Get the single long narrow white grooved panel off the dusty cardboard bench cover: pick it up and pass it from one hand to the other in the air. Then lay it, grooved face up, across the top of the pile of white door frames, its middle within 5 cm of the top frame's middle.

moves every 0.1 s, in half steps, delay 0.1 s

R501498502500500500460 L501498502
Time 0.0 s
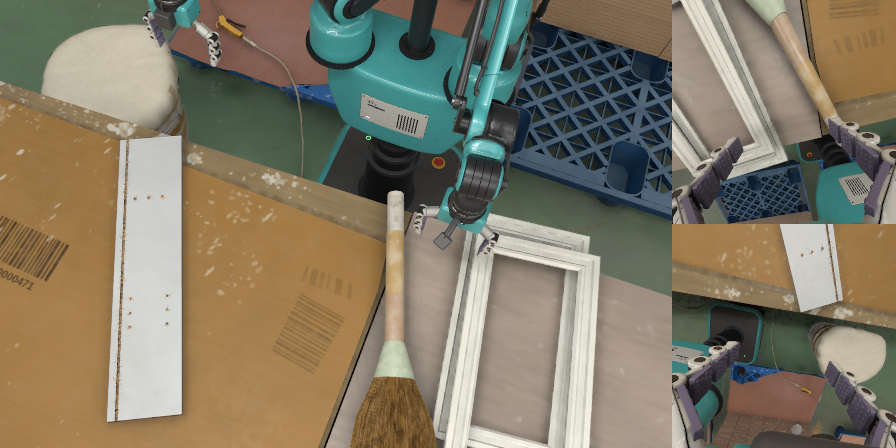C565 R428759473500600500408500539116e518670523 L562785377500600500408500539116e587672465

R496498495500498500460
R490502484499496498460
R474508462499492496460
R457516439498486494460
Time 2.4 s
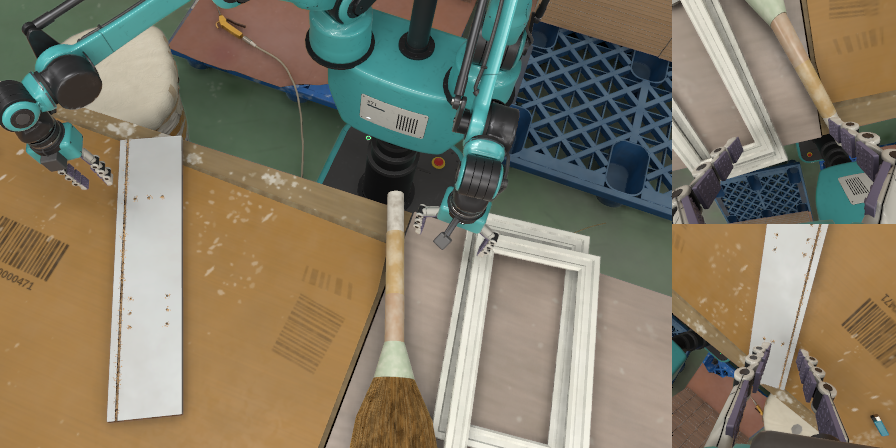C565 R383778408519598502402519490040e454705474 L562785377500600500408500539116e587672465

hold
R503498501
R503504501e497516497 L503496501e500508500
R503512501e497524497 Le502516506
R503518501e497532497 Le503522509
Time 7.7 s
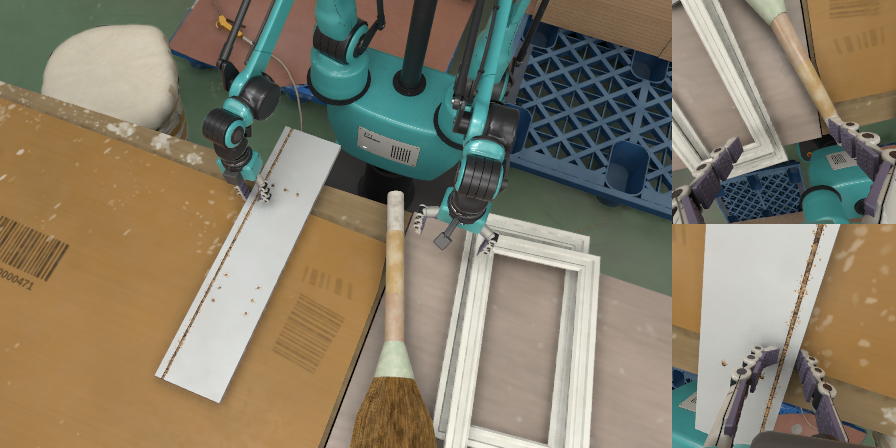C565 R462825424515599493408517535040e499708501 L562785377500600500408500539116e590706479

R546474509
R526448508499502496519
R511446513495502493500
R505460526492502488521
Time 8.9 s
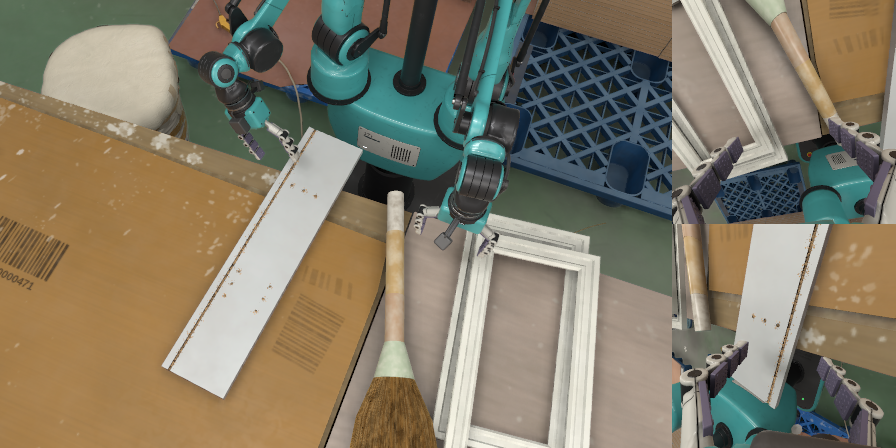C565 R472813446545584471423553535099e511706519 L563785377500600500408500539116e590706479

R502482567481502471500
R503486550486502479500
R502490529493500487500
hold
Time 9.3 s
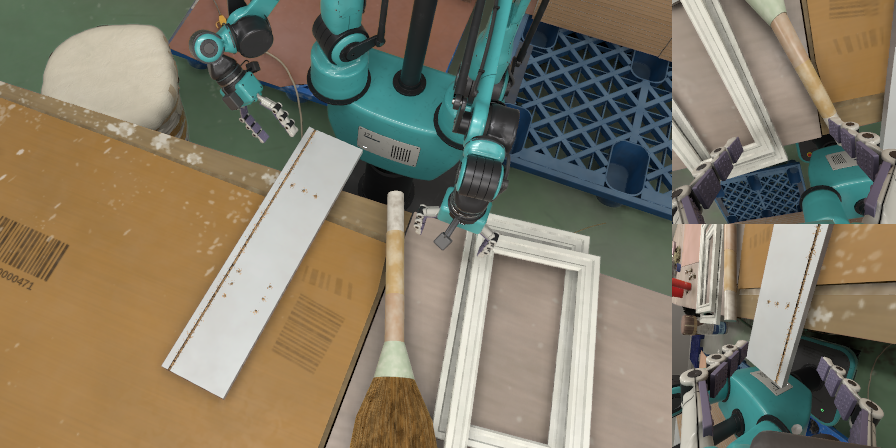C565 R472810457558571459434570528099e509706518 L562785377500600500408500539116e590706479

hold
hold
hold
hold
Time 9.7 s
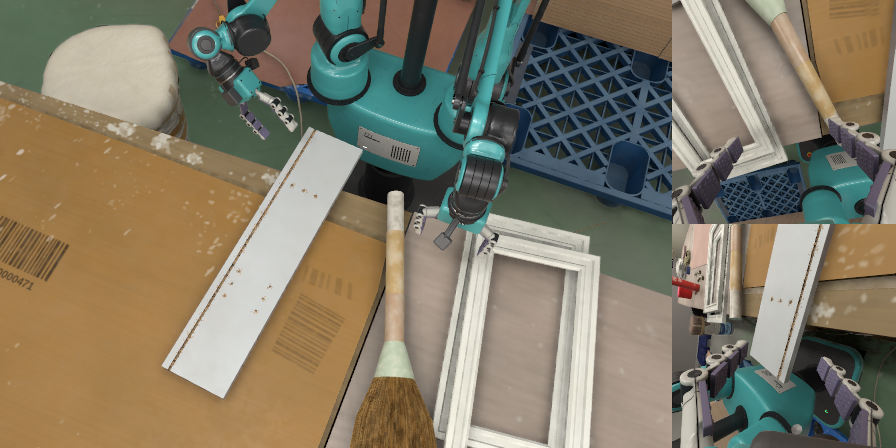C565 R472810459560569459436572527099e508706517 L562785377500600500408500539116e590706479

hold
hold
R503496503
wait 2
R501498502
hold
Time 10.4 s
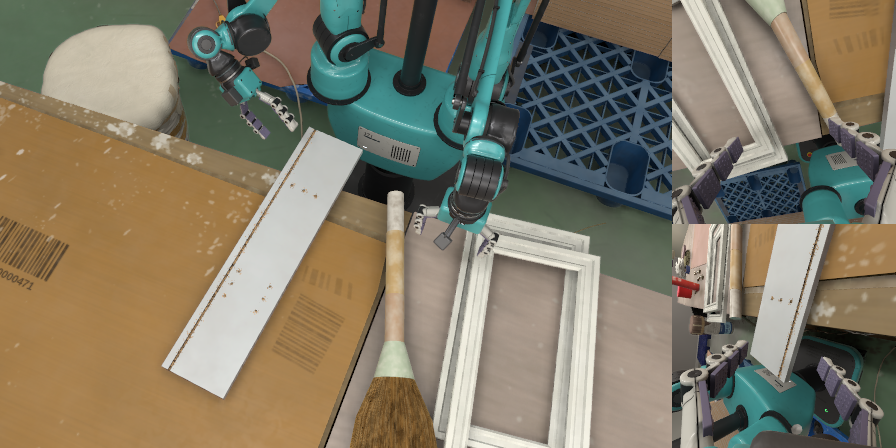C565 R473810459560569459436572528099e509706518 L562785377500600500408500539116e590706479

hold
R511508496500502500495
R521520488499504498500
R541540477499506496500
R553556469499508496500
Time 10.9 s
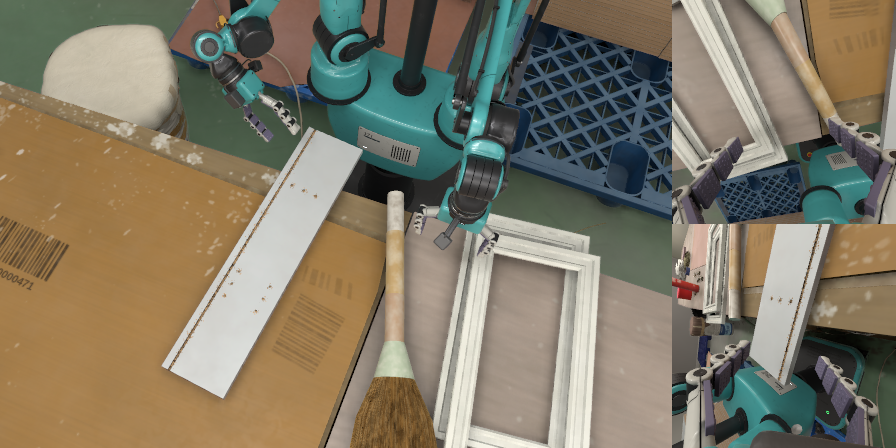C565 R475812458560568458437572528094e508706517 L563785377500600500408500539116e590706479

R561562464499508496500
R561562464497506497500
R557556463
R552552467499502498484
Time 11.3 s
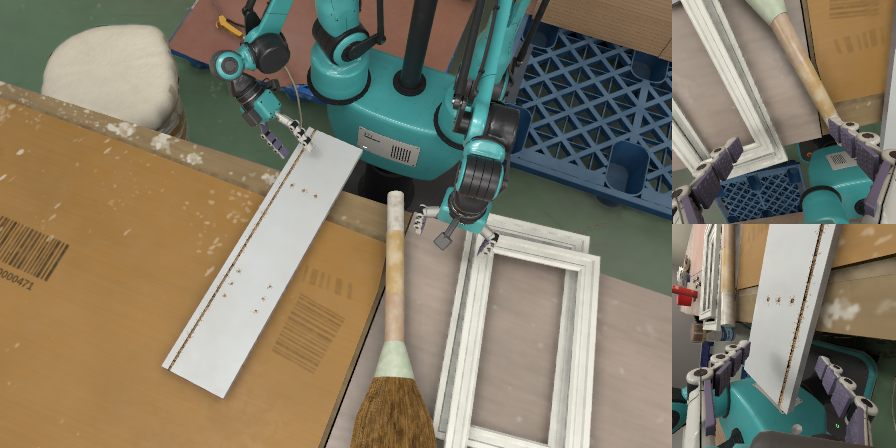C565 R484823452560567455440574530094e500706513 L562785377500600500408500539116e591706479

R541540473
R529528481
R518514490
hold
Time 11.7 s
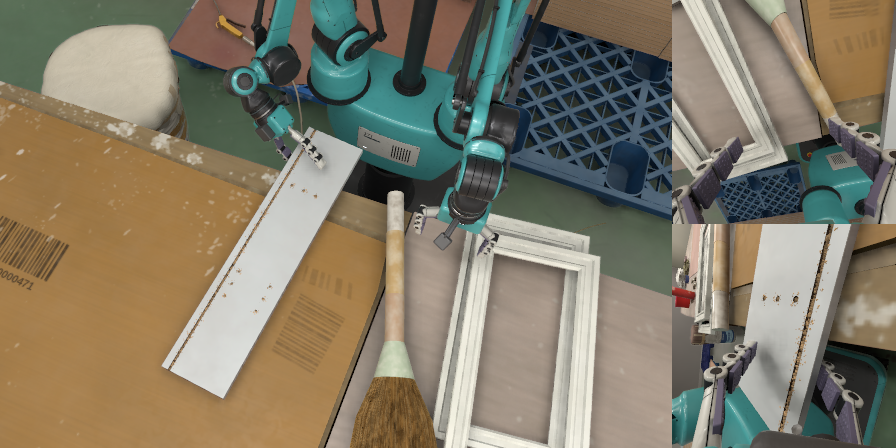C565 R491830447560566455441574530078e492708505 L562785377500600500408500539116e590706479

hold
R503498501498500501464
hold
hold
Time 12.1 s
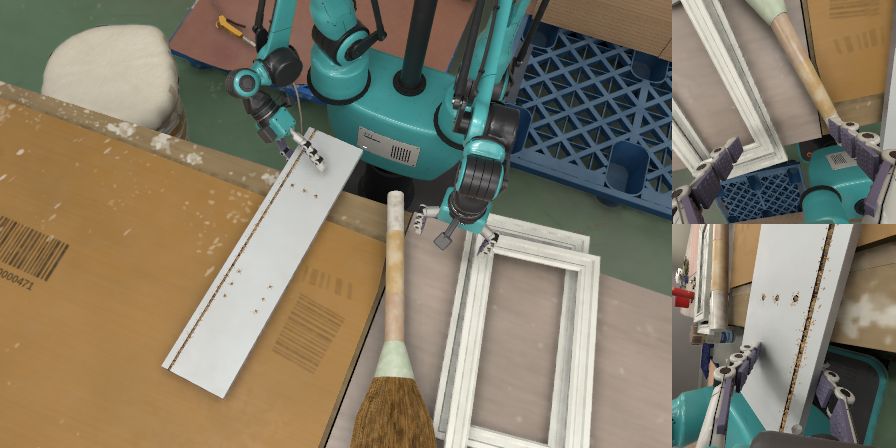C565 R491830447560566454441575530065e491709504 L563785377500600500408500539116e591706479

hold
R499500503502500506490
R497500503505500507490
R497496503505500507490
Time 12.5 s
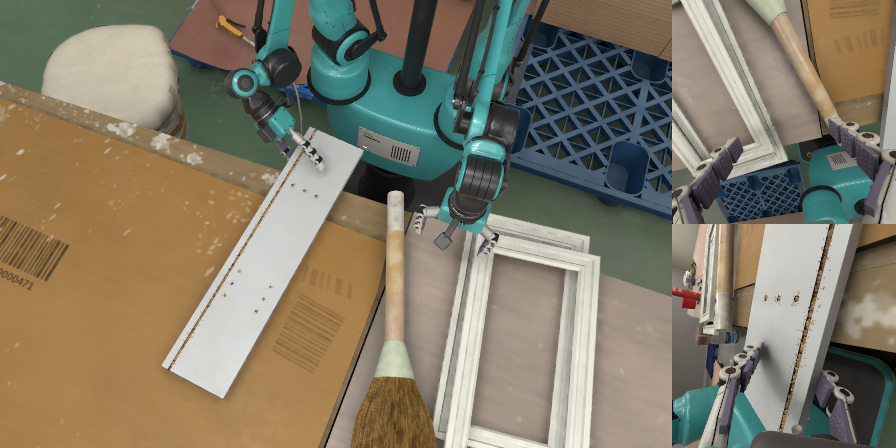C565 R492829446562564454443577529060e489709503 L563785377500600500408500539116e591706479

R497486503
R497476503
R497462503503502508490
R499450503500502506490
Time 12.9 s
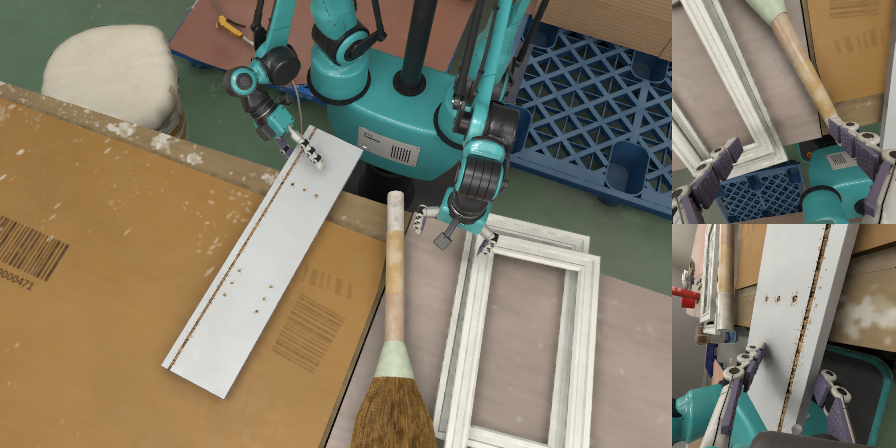C565 R491827447561565455442576530053e492708505 L562785377500600500408500539116e590706479

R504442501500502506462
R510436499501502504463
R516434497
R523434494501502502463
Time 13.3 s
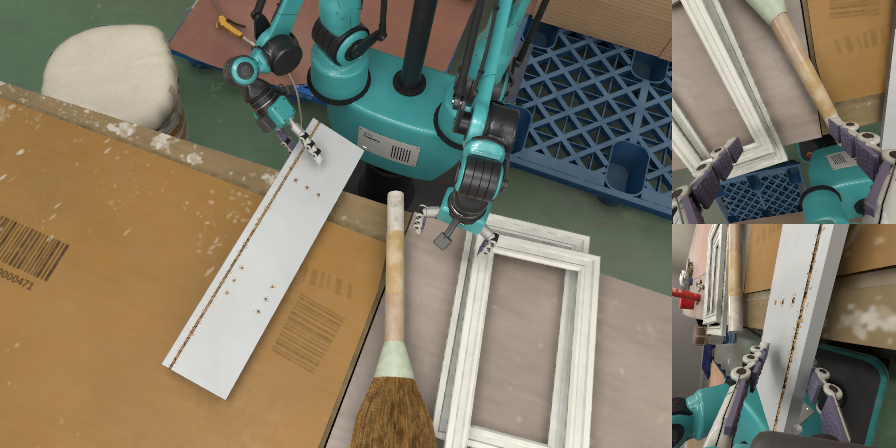C565 R491818446559566454441574531046e506706515 L562785377500600500408500539116e590706479

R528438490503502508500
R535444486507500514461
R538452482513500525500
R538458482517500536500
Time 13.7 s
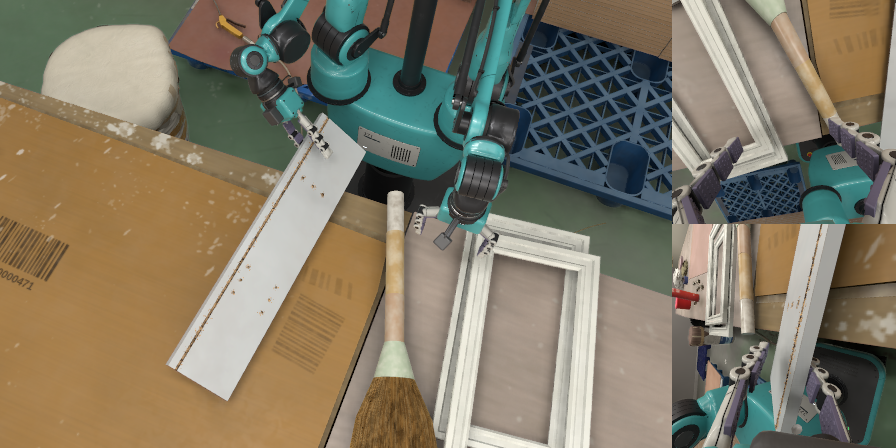C565 R496809444556571457437570533047e521707528 L562785377500600500408500539116e590706479

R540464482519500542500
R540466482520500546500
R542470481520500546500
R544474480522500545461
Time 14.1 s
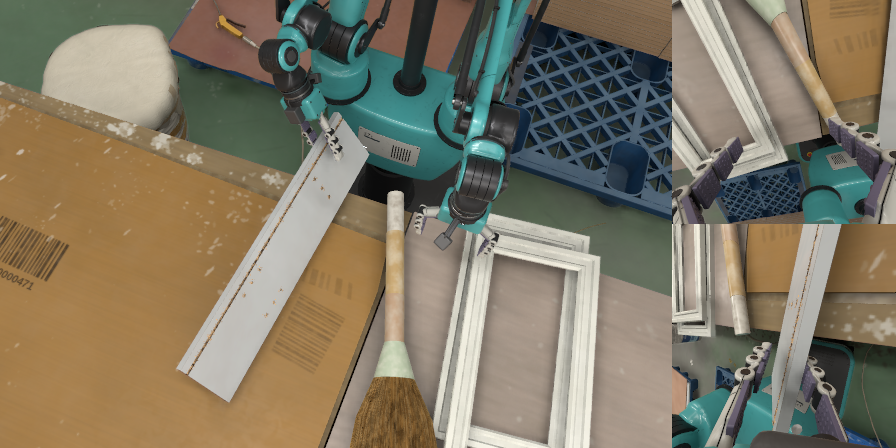C565 R503804441537587467422548540029e528713547 L563785377500600500408500539116e590706479

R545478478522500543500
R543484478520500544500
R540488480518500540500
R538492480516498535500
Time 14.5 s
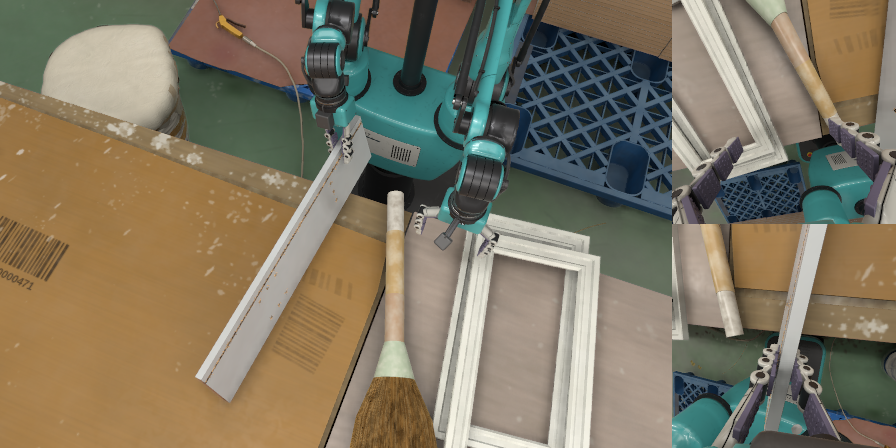C565 R510801437512597479413521546015e515713554 L563785377500600500408500539116e590706479

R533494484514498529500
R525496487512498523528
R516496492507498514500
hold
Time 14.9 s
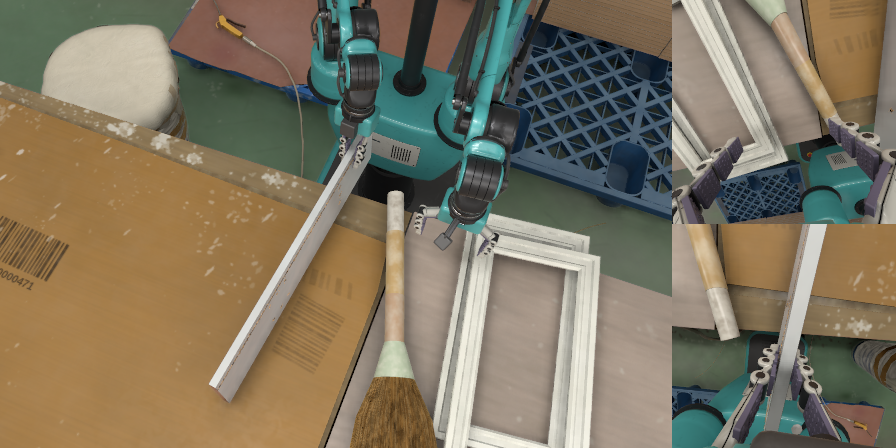C565 R515800434495599487412501547015e507710545 L563785377500600500408500539116e590706479

hold
hold
R501498502
hold
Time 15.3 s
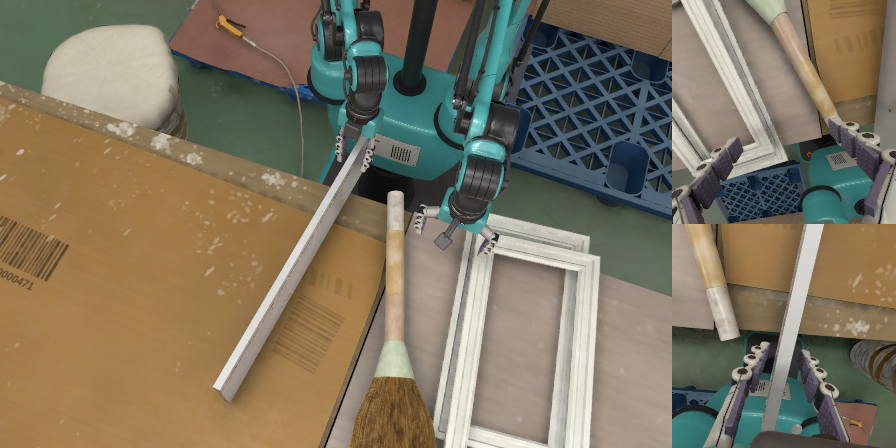C565 R516800434493599488411500546044e506709543 L563785377500600500408500539116e590706479

hold
R494500489502500499500
R484500472505500496500
R469504443511500494500
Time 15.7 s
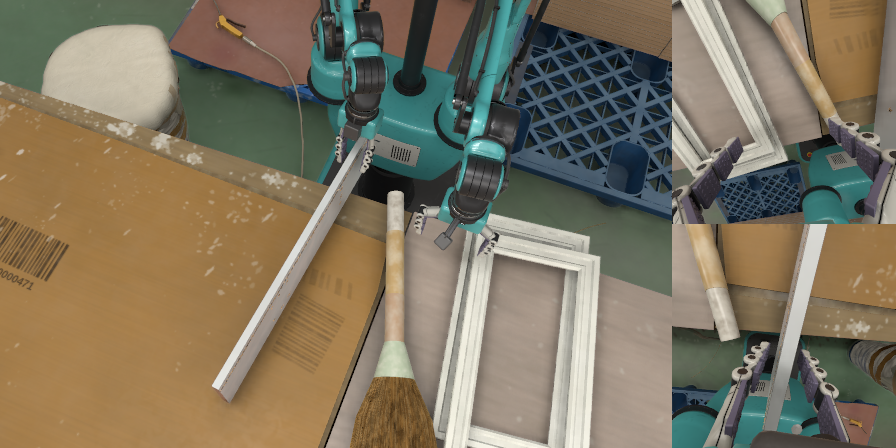C565 R515800433494599488411500546044e506709543 L563785377500600500408500539116e590706479

R456506418516500492500
R449506401516500492500
R443504393514500493500
R442502389509500495500
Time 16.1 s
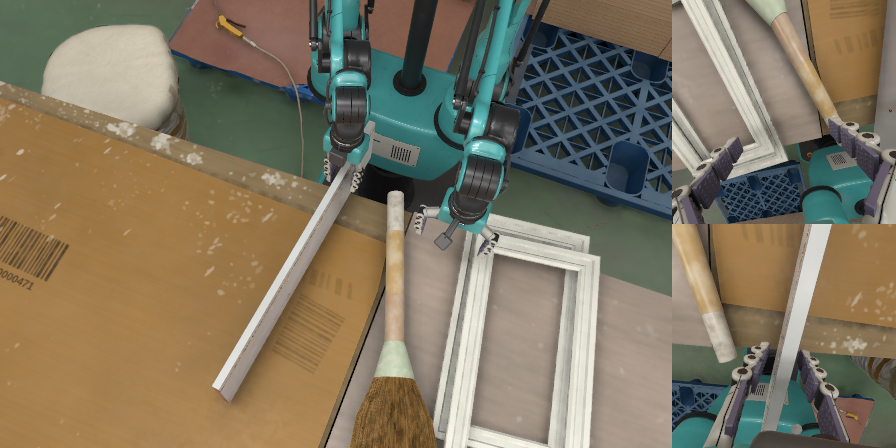C565 R509802420498600497411500546044e509706525 L563785377500600500408500539116e590706479

R439500388
R441498387502500499500
R441498387
R442498389
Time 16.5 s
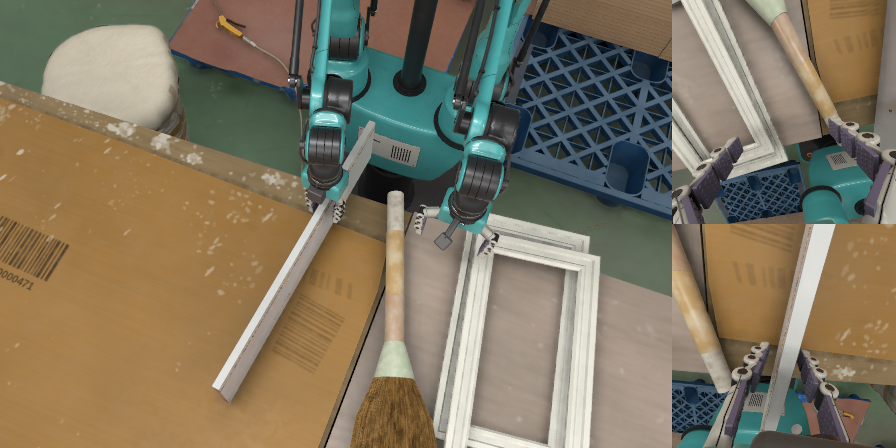C565 R499802401501600501411500546044e508707503 L563785377500600500408500539116e591706479

R444498395
R453496415
R466496438
R482496466
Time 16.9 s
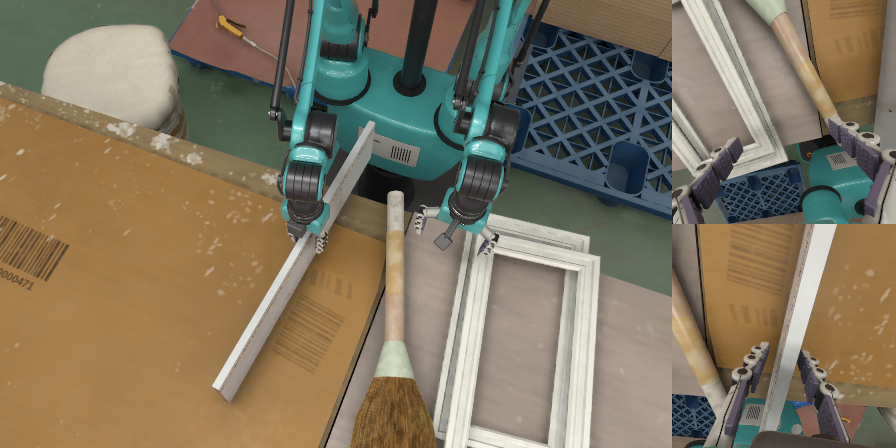C565 R490802384501600501411500546044e505712486 L563785377500600500408500539116e591706479

R493498486
hold
R500496500498500501460
R501496502498500501460
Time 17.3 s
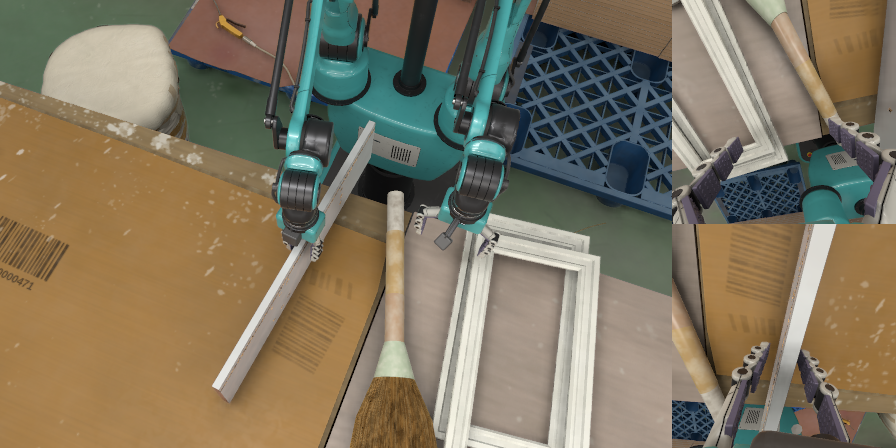C565 R488802381500600501411500546044e504713483 L563785377500600500408500539116e591706479

R501496502500500500460
R499496503500500500470
hold
hold
R501494502
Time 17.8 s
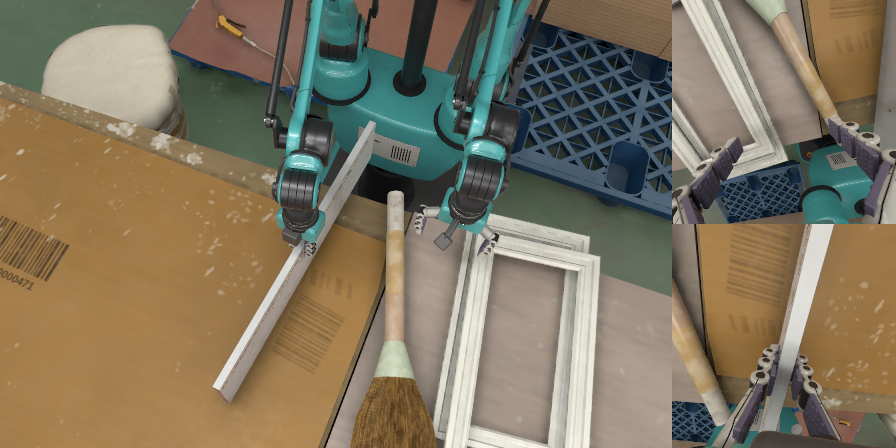C565 R488802381500600500411500546015e504713483 L563785377500600500408500539116e591706479

R501484502 L498498501502500506500
R501470502499500498500 L496498499502498512493
R504454501495500493500 L493498498506498523500
R509444501491500486500 L490500497509496533487
R515446499487500475500 L490500495511496538500
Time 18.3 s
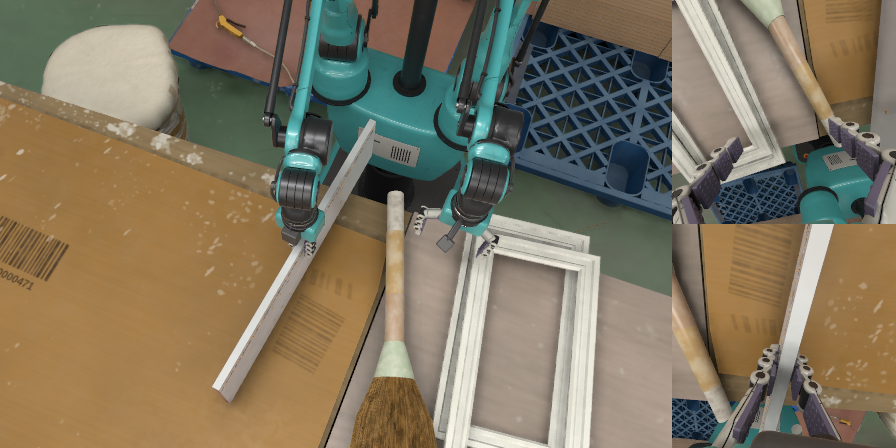C565 R489800380502600500411501546015e504713484 L562785377494600502408494538115e591706479

R518460498481500464500 L487500492513494542494
R521474495479502459500 L486500490513494544500
R521482495477502457500 L486500490514496546494
R523484494477502457500 L486500490512496547500
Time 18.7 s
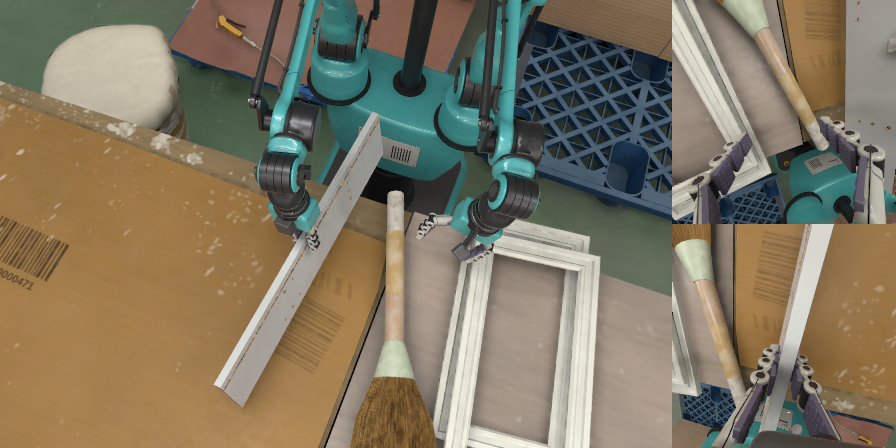C565 R491794380519598491413521544015e503711488 L560786375471595508411470534097e591706475

R524484496476500455500 L486498490512496547495
R522484497478500455500 L487498492513494544500
R522484497478500455500 L487498492513494544494
R521484495478500455500 L487498492513494544500
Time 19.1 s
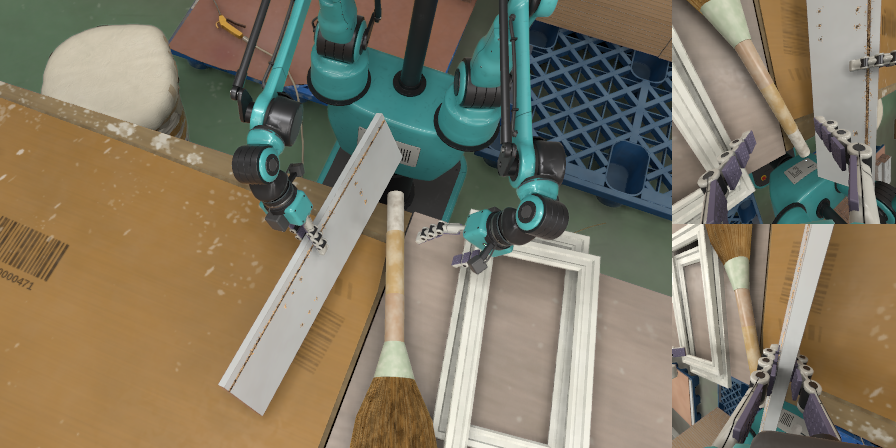C565 R495793378543588478422548540015e501711490 L557787373447584514421445529086e592707468

R521484495476500455500 L488498491514496546494
R522482497476500455500 L488498491514496546500
R522482497476500455500 L488498489514496546495
R522484497478500455500 L488498489513496544500
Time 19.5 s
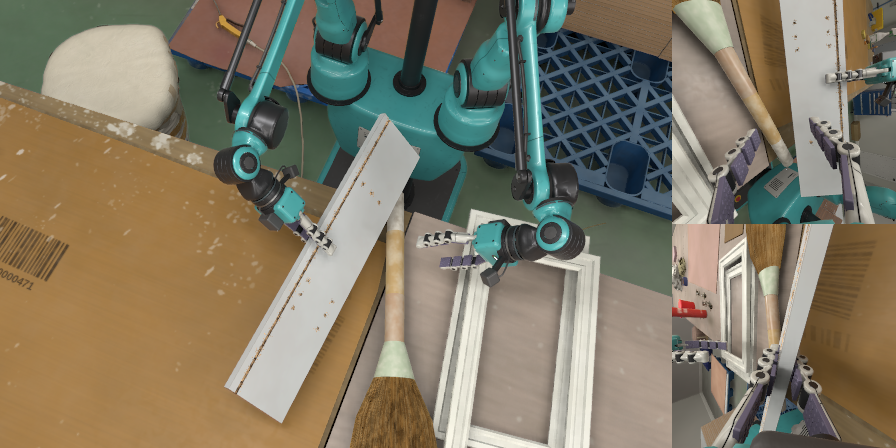C565 R499791377563570468437571532015e498711490 L555787371427566518437425521074e594709459

R520484497478500455500 L488498489513494544494
R520484497477500453500 L488498491513494544500
R520484497477500453500 L488496491514494546494
R520482497477500453500 L488496491512496547500
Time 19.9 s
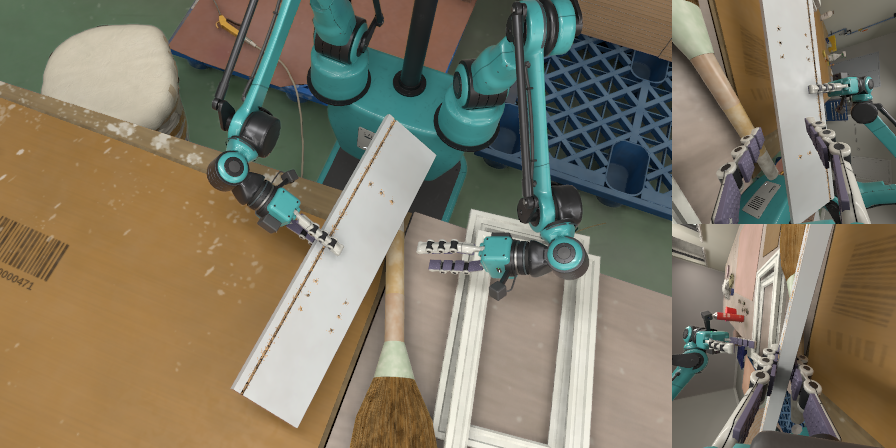C565 R503790376578548460458588522015e494713486 L553787369412544520458410513063e596713449

R520482497477498453500 L488498491511496545495
R522484497476498455500 L488498491511496545500
R520484497477498457500 L491498493513496542500
R516486498481500464500 L494496494510496535500
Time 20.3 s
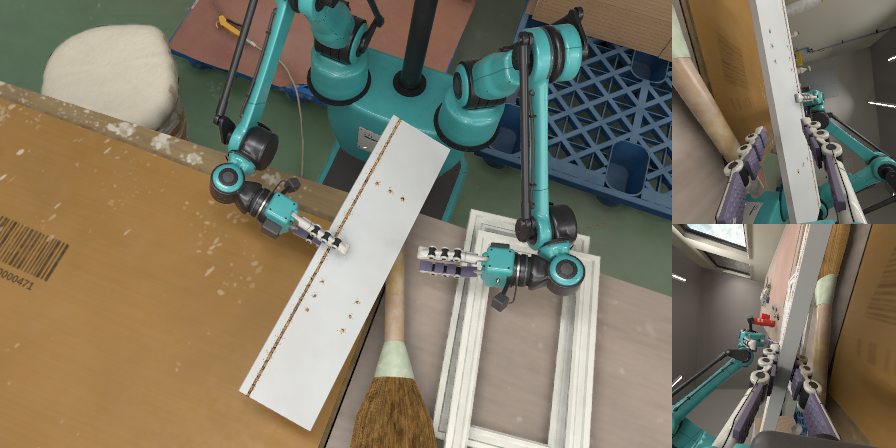C565 R507788374587520456482598510015e489718478 L551787367404518520483402505052e599718438

R511486500486498473500 L495496498509498525500
R506488504492498484500
L499496503502500506497
L499496503501500502497
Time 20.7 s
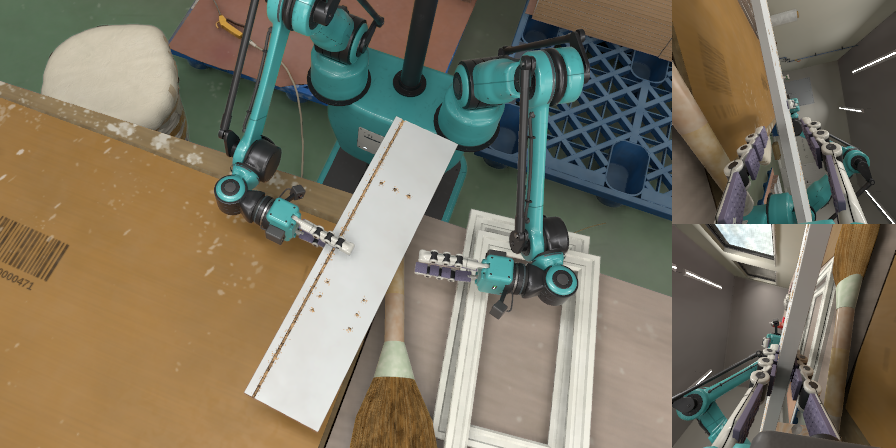C565 R509787374589503455498600501015e487722472 L550787366402501518499400500052e600723431

L499496503500500500497
L499496503500500500497
hold
hold
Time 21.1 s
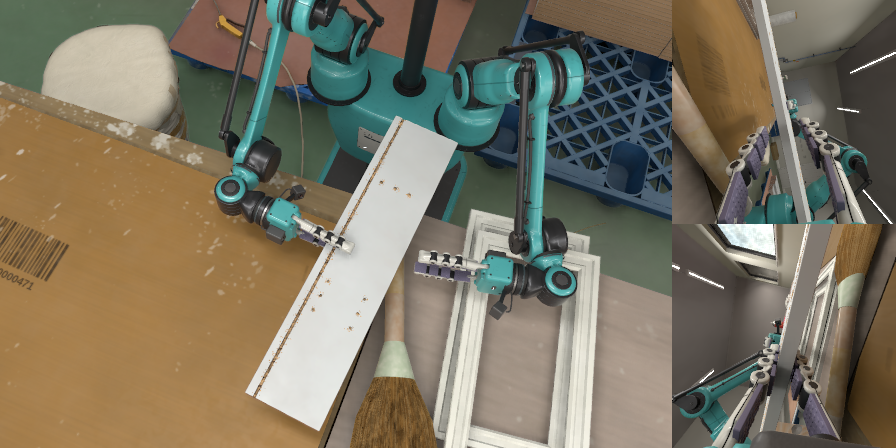C565 R509787374589502455498600501015e487722472 L550787366402500518500400499049e600724431

hold
hold
hold
L499494504
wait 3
L487496507
L475496509
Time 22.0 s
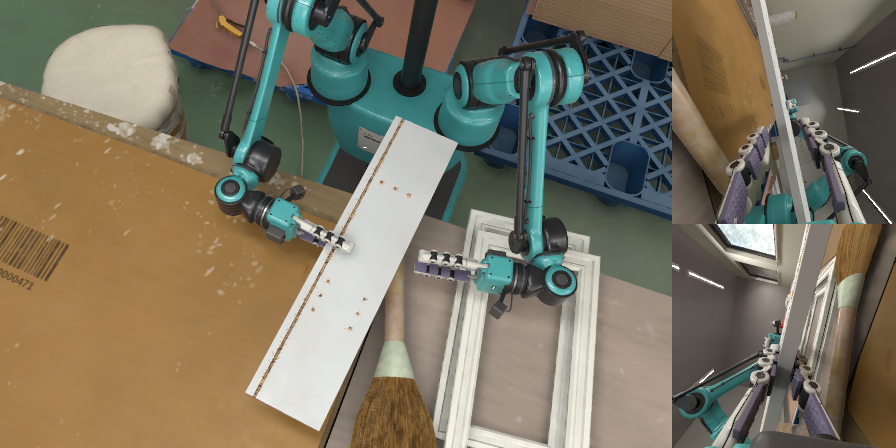C565 R509787374589502455498600501015e487722472 L550787366402500518500400499049e600723431

L453498512501500502500
L435500514501500504500
L421500517501498504500
L419500518501498504500
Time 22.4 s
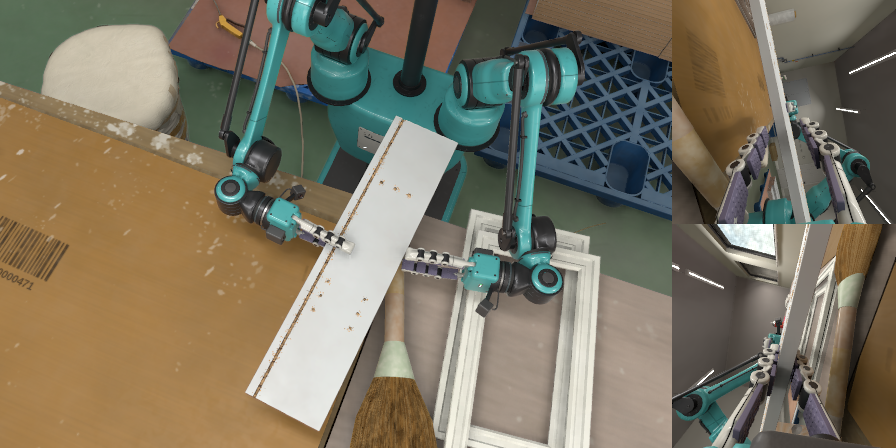C565 R509787374589502455498600501015e487722472 L542787367402498519501400499049e598723431

L434500517501498504500
L451500513
L473498507
hold
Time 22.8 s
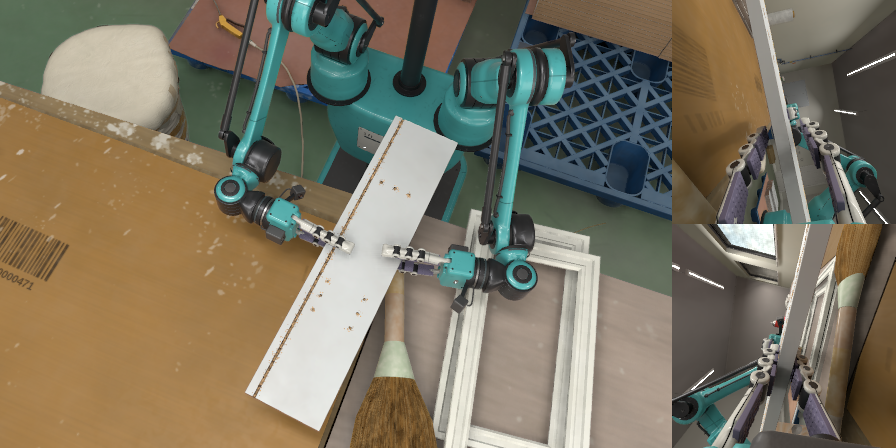C565 R509787374589502455498600501015e487722472 L531788369402496518503400498049e593723431

L495496504
L499496504500500500460
L499496504500500500460
L499496504500500500460
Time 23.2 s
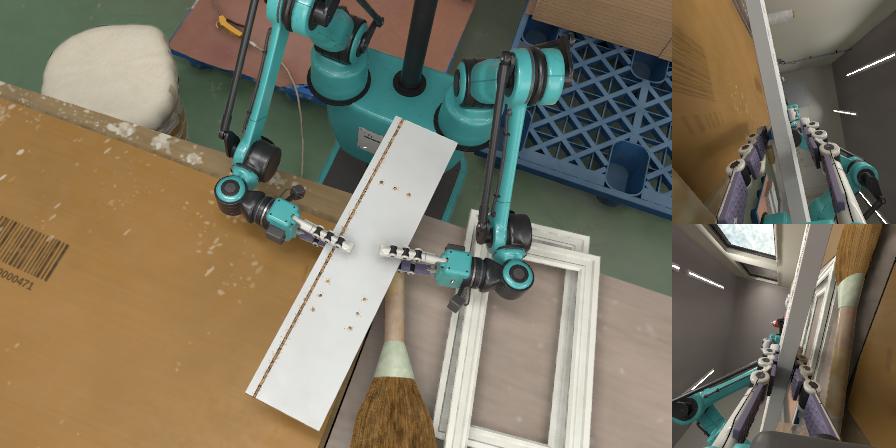C565 R509787374589502455498600501015e487722472 L530788370402496518503400498048e592723431

L501496502500500500460
hold
L501496502
R499496503499500496530
hold
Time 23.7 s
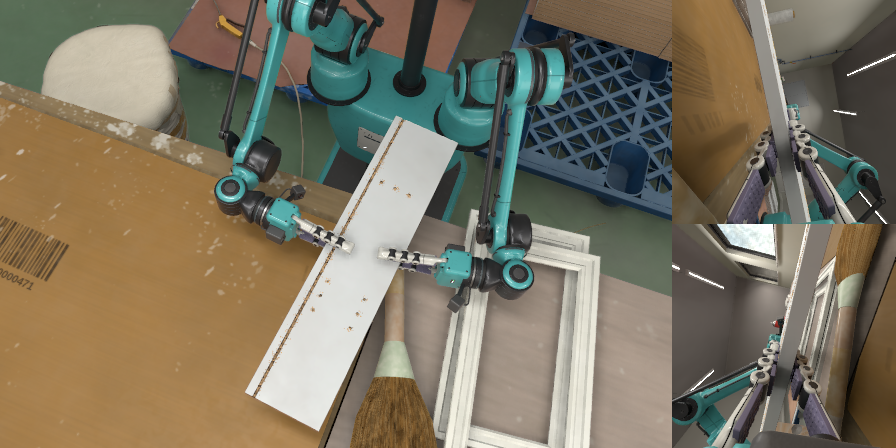C565 R509787374589502455498600501015e487722472 L530788370402496518503400498015e592723431

hold
hold
hold
hold
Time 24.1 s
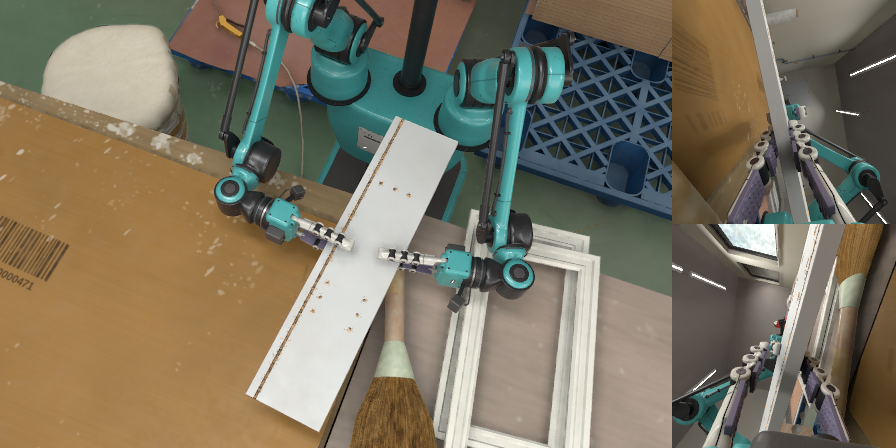C565 R509787374589501455500600501045e486722472 L531789370402498517501400498016e592722432

R499496503498500501506
R488496508
R474496516500500500514 L501492502
R449496529 L510494499499496503500
